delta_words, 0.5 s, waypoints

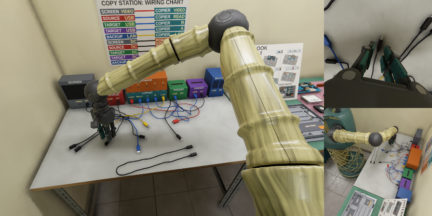R -251 567 483, -2 100 -6, -91 1 41, 26. Base. Head -18 40. Camera 1412, 0 64 77, 100 0 0

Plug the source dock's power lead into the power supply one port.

R right 1 down 28 away 1 tipaway 0 B500500500
